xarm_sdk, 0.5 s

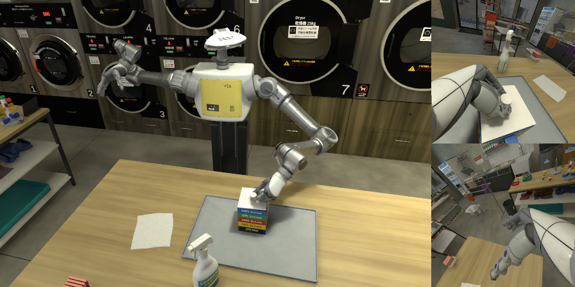R 298 -522 1273, 79 22 -58, 11 -97 -23, 104, tips 9 -10 133, 25 112 135, 7 113 135, -11 113 131. L 607 228 956, -10 -71 -70, -100 6 7, 14, tips 15 -27 134, 17 -67 135, 7 -49 68, -11 -47 60. Base. Camera 1604 310 1876, -82 -19 -55, -20 98 -4
right.set_servo_cartesian([298.3, -521.6, 1273.5, -158.5, -51.7, -10.7])
right.set_gripper_position(850)
right.move_thumb(8.8, -10.0, 133.1)
right.move_index(24.9, 112.2, 134.9)
right.move_middle(6.5, 112.7, 135.3)
right.move_ring(-11.4, 113.1, 131.3)
left.set_servo_cartesian([607.2, 228.3, 956.3, 174.1, -45.1, -89.4])
left.set_gripper_position(118)
left.move_thumb(14.8, -27.5, 134.0)
left.move_index(17.1, -67.4, 135.2)
left.move_middle(7.0, -48.6, 67.9)
left.move_ring(-10.6, -46.6, 60.4)
base.move(0.0, 0.0, 0.0)

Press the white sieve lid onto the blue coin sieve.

right.set_servo_cartesian([298.0, -521.5, 1273.6, -158.5, -51.8, -10.7])
left.set_servo_cartesian([605.6, 229.7, 948.6, 179.2, -48.7, -93.2])
left.set_gripper_position(0)
left.move_thumb(17.8, -47.5, 129.0)
left.move_index(19.1, -51.4, 130.2)
left.move_middle(6.9, -48.7, 67.9)
left.move_ring(-10.6, -46.7, 60.4)
base.move(0.0, 0.1, 0.0)
